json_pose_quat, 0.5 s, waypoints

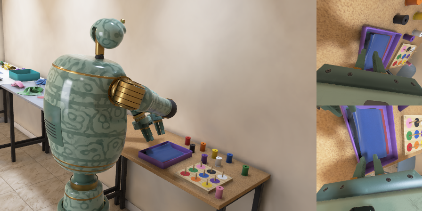R 409 45 79, 29 -41 -87, 12 -88 45, 21. L 522 87 81, 7 -45 -89, 13 -88 46, 20. Base. Camera -638 -1243 754, 62 73 -28, 78 -63 8
{"right": {"position": [0.409, 0.045, 0.079], "rotation": [0.224, 0.962, 0.091, 0.127], "gripper": 0.021}, "left": {"position": [0.522, 0.087, 0.081], "rotation": [0.235, 0.969, 0.071, 0.020], "gripper": 0.020}, "base": [0.000, 0.000, 0.000]}

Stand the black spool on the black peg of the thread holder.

{"right": {"position": [0.434, 0.014, 0.102], "rotation": [0.166, 0.974, 0.064, 0.137], "gripper": 0.030}, "left": {"position": [0.488, 0.152, 0.114], "rotation": [0.174, 0.983, 0.064, 0.011], "gripper": 0.032}}
